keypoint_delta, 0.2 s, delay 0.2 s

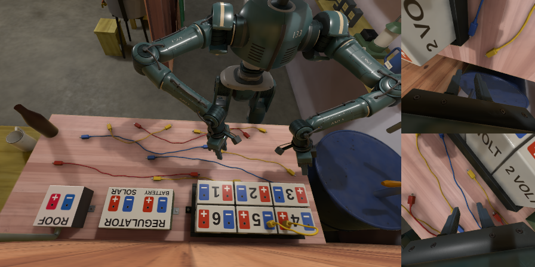R 132 698 308, 27 94 -23, -46 -8 -88, 39. L 475 705 245, 40 81 -42, 28 33 90, 30. Base. Camera 836, 5 87 49, 100 -6 0

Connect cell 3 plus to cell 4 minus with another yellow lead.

R481530532490502524503507518 L496543523534473485510488492 B500500500
